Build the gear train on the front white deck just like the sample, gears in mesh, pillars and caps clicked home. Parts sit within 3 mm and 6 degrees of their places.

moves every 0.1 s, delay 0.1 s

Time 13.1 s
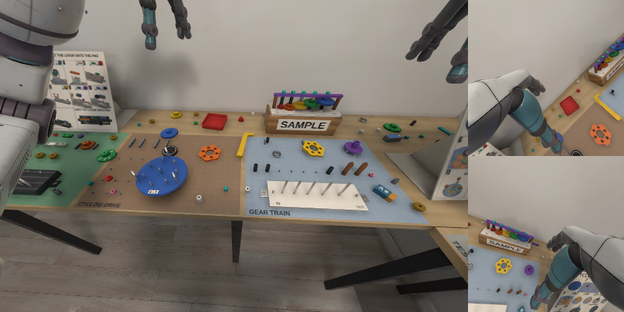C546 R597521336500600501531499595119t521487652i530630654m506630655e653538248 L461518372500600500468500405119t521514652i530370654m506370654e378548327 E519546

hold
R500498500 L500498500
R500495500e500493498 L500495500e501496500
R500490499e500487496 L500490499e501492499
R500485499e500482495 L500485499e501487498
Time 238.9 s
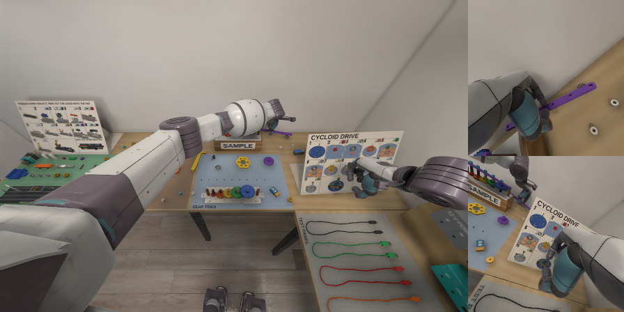C550 R607624322500600500514500599011t524536633i526580635m509554593e672543205 L557660436500600500483500401001t524458633i527428635m509445580e460586342 E509550

L500484500e497490504
L501474500e495485506
L500460500e492480508
L499454498e490479508
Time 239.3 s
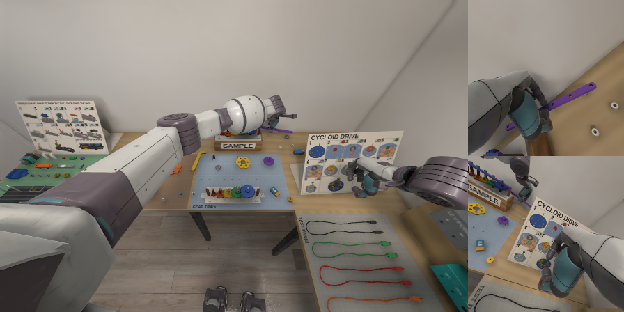C550 R607624322500600501514500599011t524536633i526580635m509554593e672543205 L557652436500600501483501401001t524458633i527428635m509444578e457581344 E509550

L496451494e485479508
L492455487499499500500e480482507
L486468476499498500500e471490504
L480480466499497500500e464497501
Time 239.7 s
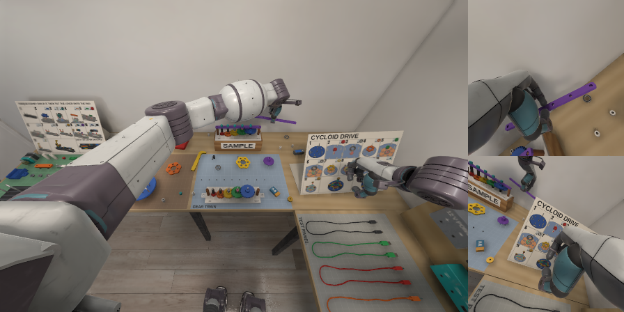C550 R607625322500600500514500599011t524536633i526580635m509554593e672544206 L555634432500600501484501401001t524458633i527428636m509444578e448574347 E509550

L474490457499496501500e458503498
L470496451499496501500e456506495
L469501448499496501500e456507493
L469501448499496500500e459506491
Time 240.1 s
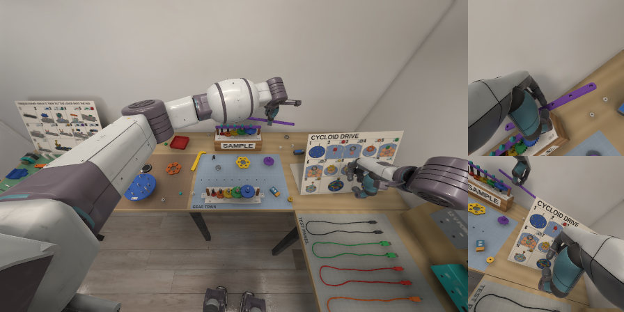C550 R607625322500600500514500599011t524536633i526580635m509554593e672543205 L544630414500600501489501401001t524458633i527428636m509444578e430576345 E509550

L470501448498496500500e462506491
L469501448498496501500e464506490
L469502447498496501500e466506489
L469500447498496501500e468505488
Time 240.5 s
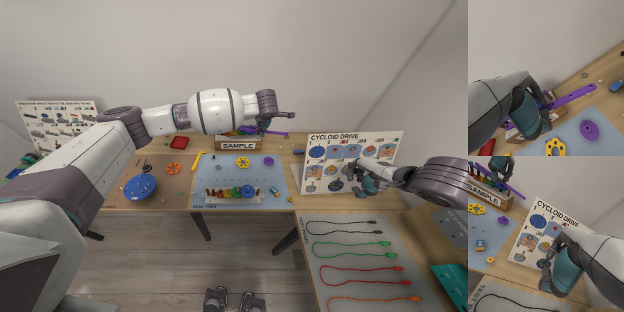C550 R607625322499600500514500599011t524536633i526580635m509554593e672543205 L532630393500600501495501400001t524458633i527428636m509444578e415578341 E509550

L469500447498496501500e470505488
L469502447498496501500e471506487
L469502448499496501500e473505487
L470501448499496501500t501492497i502508495e474505487
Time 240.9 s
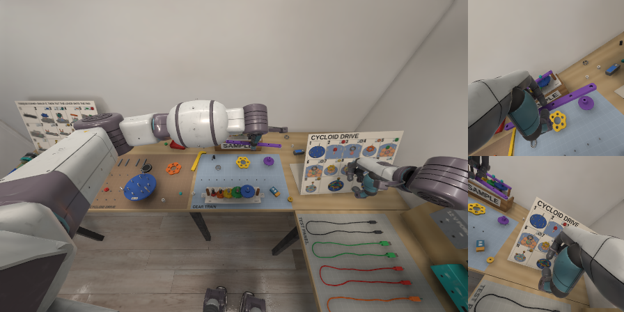C550 R607625322500600500514500599011t524536633i526580635m509554593e672543205 L519629372501600501500501400001t524458633i527428636m509444578e402581335 E509550

L470501447499496501500e476506486
L470501448498496501500e477506486
L471503451498497501500e479506486
L474508456499497501500e483508487
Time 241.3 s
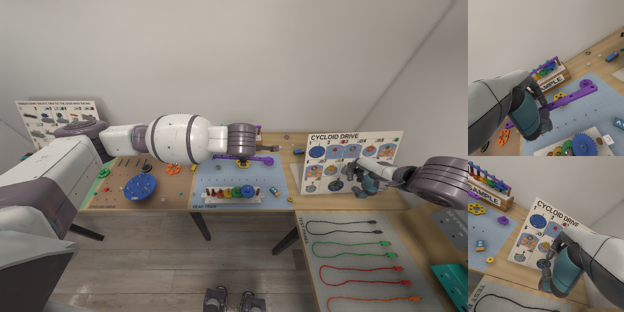C550 R607625322500600501514500599011t524536633i526580635m509554593e672544206 L507629351501600501506501400001t524458633i528428635m509444578e392583329 E509550

L480515466499497501500
L487521476
L493529487
L497534494
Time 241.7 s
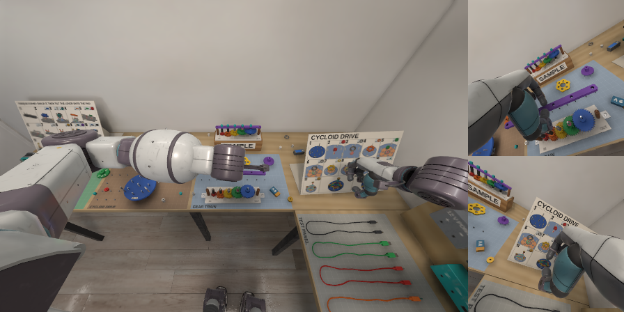C550 R607624322500600500514500599011t524536633i526580635m509554593e672543206 L500636338500600500509500400001t524458633i528428635m509444578e387588324 E509550

L499535498e498513492
L499533499e499510494
L499527500e499509494
L500521500e500508494
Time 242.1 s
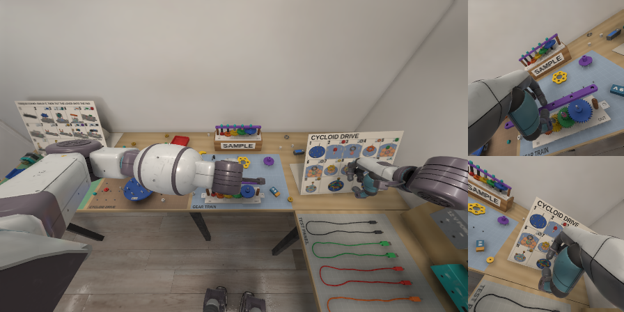C550 R607624322500600500514500599011t524536633i526580635m509554593e672543205 L499649337500600499509499400001t524458633i528428635m509444578e387593321 E509550

L500513500e500505496
L500507500e500502498
hold
L500500500
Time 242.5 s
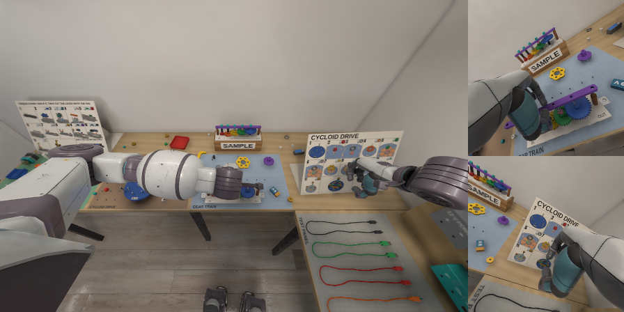C550 R607625322500600500514500599011t524536633i526580635m509554593e672543205 L499654337500600499509499400001t524458633i528428635m509444578e387594320 E509550

hold
hold
hold
L499506500501499498500
L498512501502498495500
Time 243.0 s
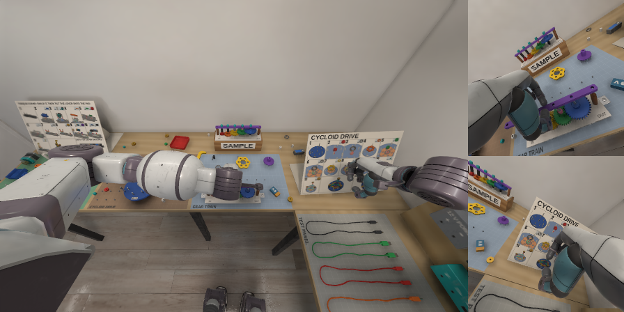C550 R607625322500600500514500599011t524536633i526580635m509554593e672543205 L499655337500600500509500400001t524458633i528428635m509444578e386595319 E509550

L498512500
L499507500
L501504500
L501506500
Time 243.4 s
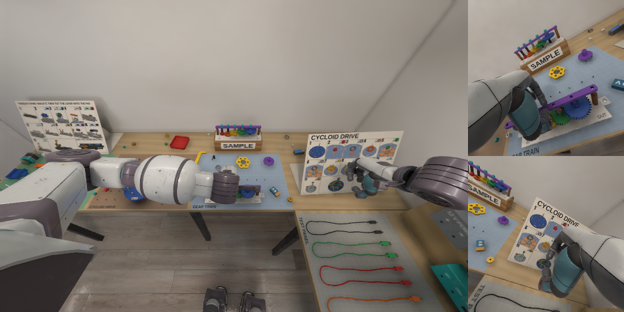C550 R607624322500600500514500599011t524536633i526580635m509554593e672543205 L499659337504600501511501401001t524458633i528428635m509444578e384597317 E509550

L500507500
L500508500
hold
L500502500
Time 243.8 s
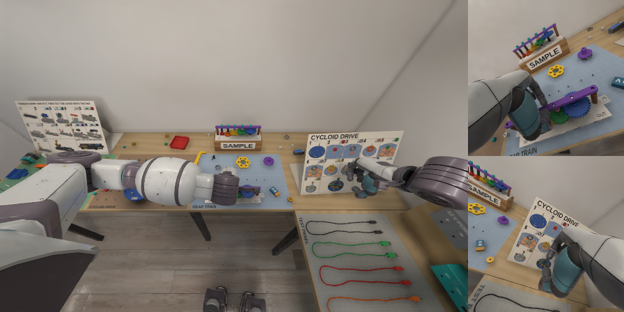C550 R607625322500600500514500599011t524536633i526580635m509554593e672543206 L499661337504600501511501401001t524458633i528429635m509444578e384598316 E509550

Lt502493497
hold
hold
L500502500
L500504500
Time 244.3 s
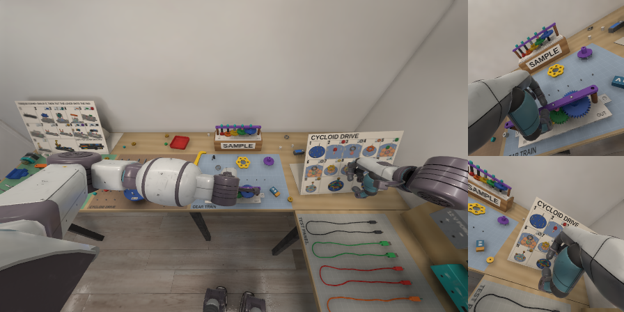C550 R607625322500600500514500599011t524536633i526580635m509554593e672543205 L499662337504600501510501401001t524458633i528429635m509444578e384598316 E509550

L500506500e501499501
L500505500
hold
hold
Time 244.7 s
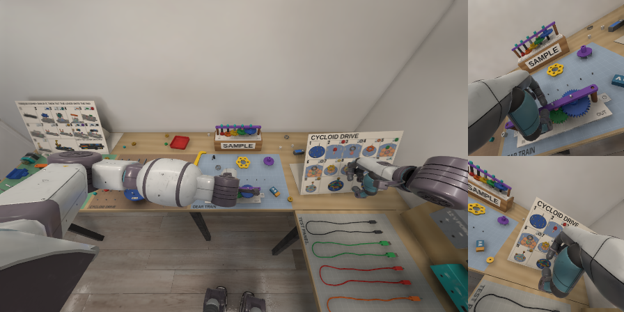C550 R607625322500600500514500599011t524536633i526580635m509554593e672544206 L499663337504600501510501401001t524459633i528429635m509444578e384598316 E509550

hold
L500501500t502494499i501506497
L500500500t500498500i500502499
Lt500501500i500499500
hold
Lt500501500i500499500
Lt500502500i500499500
L500498501t500504500i499496500
L500495501t500508502i499493500m500501504
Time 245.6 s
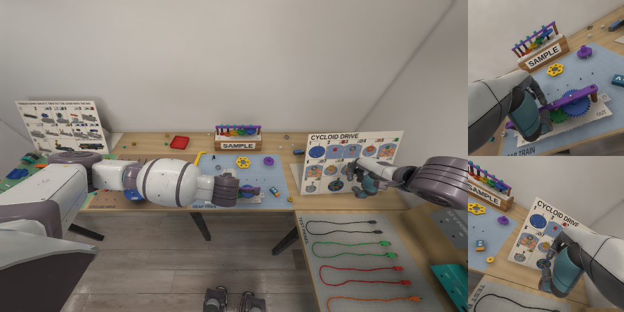C550 R607625322500600500514500599011t524536633i526580635m509554593e672543206 L499663337504600501511501401005t524461633i527426635m509444578e384598316 E509550

L499487502500501500500t500505500i499493500m500501507
L497479503500502500500t500501500i499496500m500500507
L492472510500505500500m500500508
L487471517499509501500m500500507e478469501
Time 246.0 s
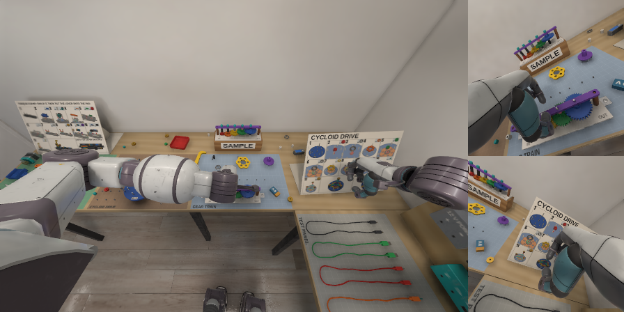C550 R607625322500600500514500599011t524536633i526580635m509554593e672543205 L497655339504600501507501400012t524465633i526420635m509445587e382594317 E509550

L480473525499513501500m500500506e468461495
L475477531500516501500e462459488
L472480535500518500500
L471481537500519500500
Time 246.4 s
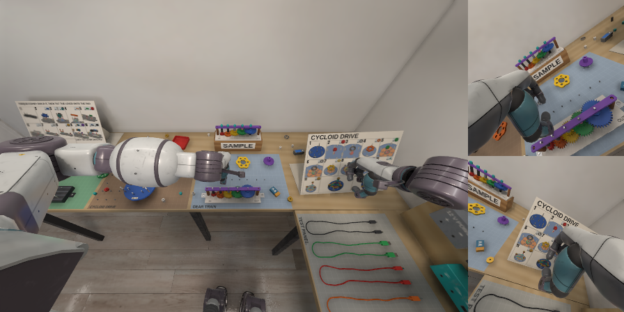C550 R607625322500600500514500599011t524536633i526580635m509554593e672544206 L488646351502600500486501401012t524465633i526420635m509445592e368578313 E509550

L470482538500520500500
L470482538500520500500
L470482538500520500500
L471482537500519500500
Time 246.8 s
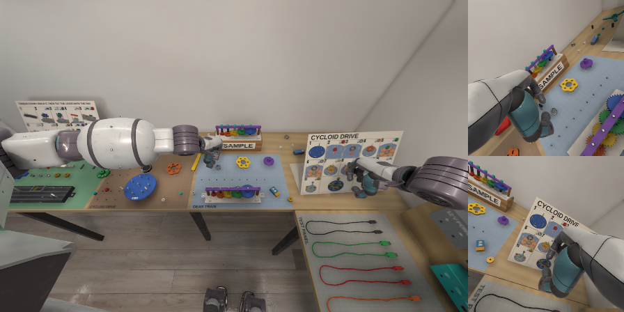C550 R607625322500600500514500599011t524536633i526580635m509554593e672544206 L477638366501600500459500409012t524465633i526420635m509445593e356565305 E509550

L471484536500519501500e485474489
L473485534500518500500
L478486529500515500500
L483489522500511500500
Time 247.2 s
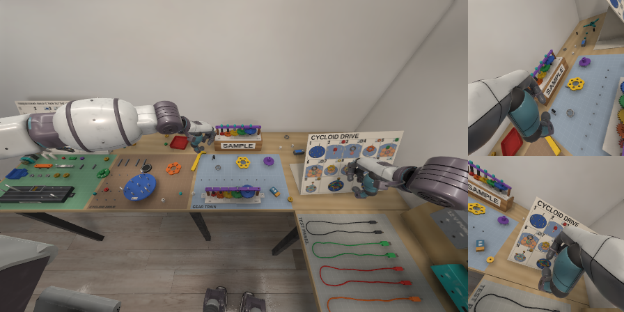C550 R607624322500600500514500599011t524536633i526580635m509554593e672543205 L466632379500600500438500422012t524465633i526420635m509445593e352556301 E509550

L490494513500506500500
L494498506500503500500
L498499502
hold
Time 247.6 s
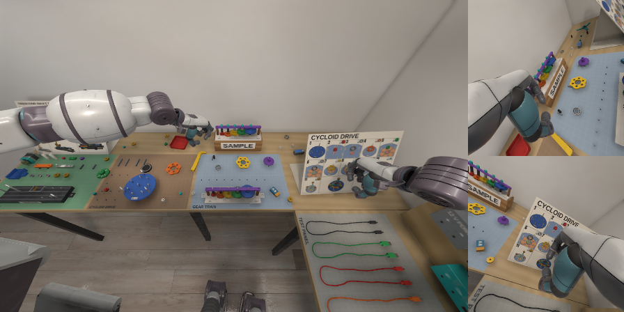C550 R607624322500600500514500599011t524536633i526580635m509554593e672543205 L463630382500600500433500426012t524465633i526420635m509445593e351555301 E509550

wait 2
B500500497
B502501488
B504502474
B507503459
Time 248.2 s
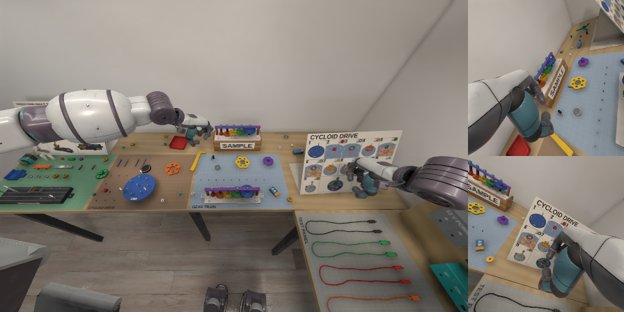C550 R607624322500600500514500599011t524536633i526580635m509554593e672543204 L463630382500600500433500426012t524465633i526420635m509445593e352555303 E509550

B509504447
B510504437
B511504429
B513505423
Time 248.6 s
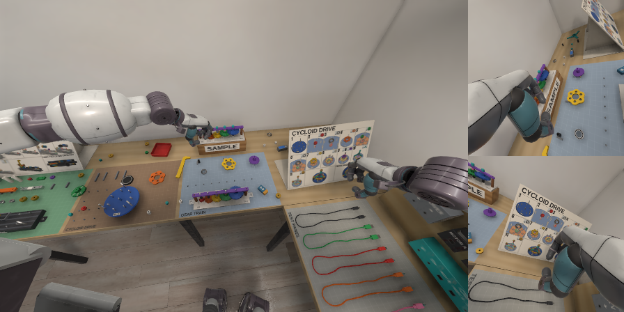C550 R607624322500600500514500599011t524536633i526580635m509554593e672543201 L463630382500600500433500426012t524465633i526420635m509445593e353555305 E509550

B513505420
B513505420
B512505423
B512505429
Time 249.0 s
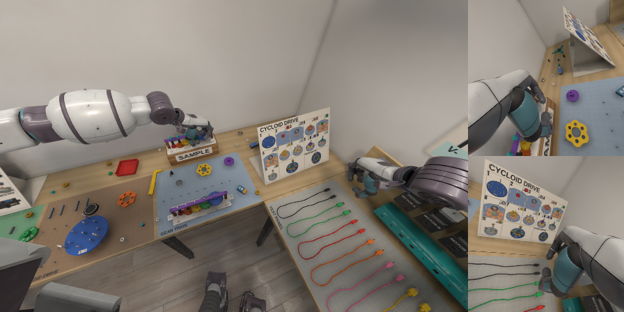C550 R607624322500600500514500599011t524536633i526580635m509554593e672543201 L463630382500600500433500426012t524465633i526420635m509445593e353555305 E509550

B510504437
B509503447
B507503458
B504502472
